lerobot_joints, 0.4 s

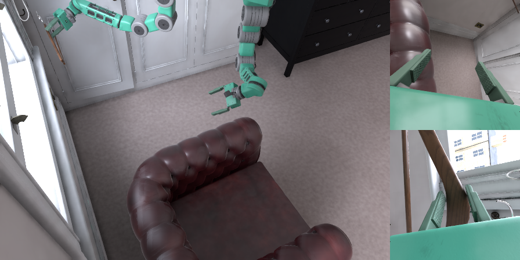R joints 82 2 49 55 96 -88 47, 298 -813 519, 95 -23 -23, 23 -6 97, 45. L joints 20 -20 31 110 120 -151 -163, 374 172 452, 17 -76 -62, -84 -44 30, 104. Torso joints 206. Base. Camera 1425 418 1661, -57 -18 -80, -35 94 4
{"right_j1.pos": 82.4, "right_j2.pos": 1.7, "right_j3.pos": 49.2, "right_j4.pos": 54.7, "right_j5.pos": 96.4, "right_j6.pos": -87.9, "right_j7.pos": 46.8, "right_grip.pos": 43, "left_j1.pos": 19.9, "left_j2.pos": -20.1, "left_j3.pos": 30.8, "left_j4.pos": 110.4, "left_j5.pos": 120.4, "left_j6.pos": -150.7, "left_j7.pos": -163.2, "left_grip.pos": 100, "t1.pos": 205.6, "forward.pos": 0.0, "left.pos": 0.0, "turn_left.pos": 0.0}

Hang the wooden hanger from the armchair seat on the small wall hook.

{"right_j1.pos": 84.3, "right_j2.pos": 7.7, "right_j3.pos": 45.7, "right_j4.pos": 50.1, "right_j5.pos": 100.6, "right_j6.pos": -88.6, "right_j7.pos": 41.1, "right_grip.pos": 34, "left_j1.pos": 19.9, "left_j2.pos": -20.1, "left_j3.pos": 30.8, "left_j4.pos": 110.4, "left_j5.pos": 120.3, "left_j6.pos": -150.7, "left_j7.pos": -163.2, "left_grip.pos": 100, "t1.pos": 205.6, "forward.pos": 0.0, "left.pos": 0.0, "turn_left.pos": 0.0}
